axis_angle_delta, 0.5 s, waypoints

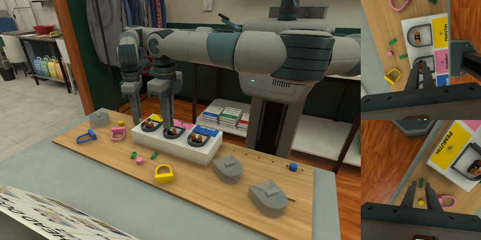R 460 -424 895, 0 0 -100, 85 53 0, 28. L 506 -214 957, 0 0 -100, -99 -12 0, 11. Camera 971 186 1327, -69 -52 -50, -59 81 -3

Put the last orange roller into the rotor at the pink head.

right position: 0.0 0.0 0.0
left position: 0.0 0.0 -1.3; gripper: 0.0
